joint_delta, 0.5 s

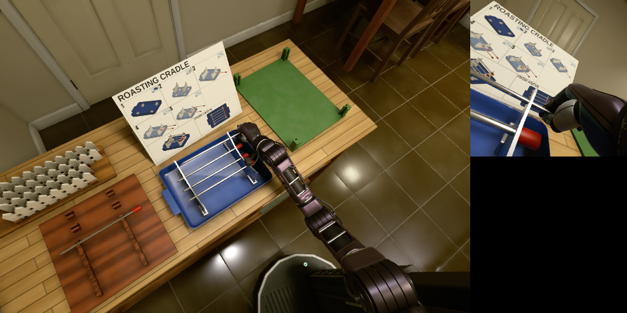R joints -14 28 77 91 13 -47 21, 153 -734 860, 26 -46 -85, 4 -87 49, 0, tips 13 41 101, 20 42 105, 5 38 102, -9 36 47, -18 35 43. Torso joints 622. Base. Camera 375 -308 1695, -20 -37 -91, -94 35 6

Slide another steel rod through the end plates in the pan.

R509500494505490493505500t504525484i495485493m499490493r500500500l501499501 B500500500
